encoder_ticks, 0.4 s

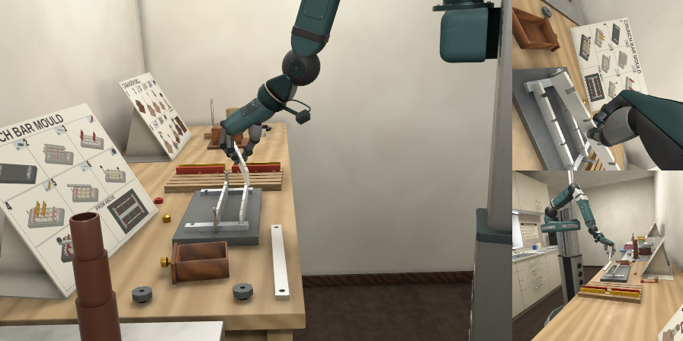R joints -93 62 99 -27 -37, 38 609 146, 35 25 -90, -53 85 3, 0, tips 15 40 124, 21 56 126, 5 56 125. Torso joints 869. Base. Camera -982 160 412, 89 36 -26, 36 -93 -5
992,2752,3176,1746,1622,0,15,40,124,21,56,126,5,56,125,869,0,0,2048

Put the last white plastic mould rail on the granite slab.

993,2751,3176,1747,1622,0,17,61,116,21,43,120,5,47,121,869,-75,3,1986
